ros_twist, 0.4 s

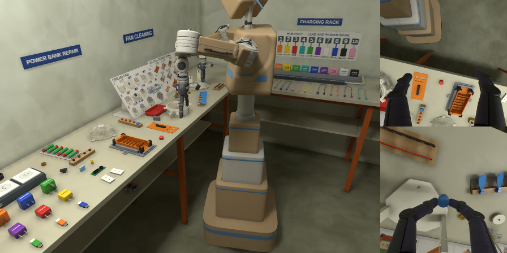R 353 -577 941, -1 1 -100, 4 100 1, 17, tips 0 -18 145, 0 16 146. L 314 277 1049, 1 0 -100, 0 100 0, 126, tips 0 75 146, 0 -74 147. Base. Camera 16 1490 1587, 19 -87 -46, -98 -20 -4

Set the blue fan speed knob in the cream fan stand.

right_twist: {linear: {x: -0.018, y: -0.150, z: -0.078}, angular: {x: 0.00, y: -0.01, z: -0.34}}
right_gripper: {position: 0.002}
right_thumb: {thumb_x: 0.000, thumb_y: 0.000, thumb_z: 0.000}
right_index: {index_x: 0.000, index_y: 0.000, index_z: 0.000}
left_twist: {linear: {x: 0.000, y: -0.001, z: 0.000}, angular: {x: 0.00, y: 0.00, z: 0.00}}
left_gripper: {position: 0.126}
left_thumb: {thumb_x: 0.000, thumb_y: 0.000, thumb_z: 0.000}
left_index: {index_x: 0.000, index_y: 0.000, index_z: 0.000}
cmd_vel: {linear: {x: 0.000, y: 0.000}, angular: {z: 0.000}}
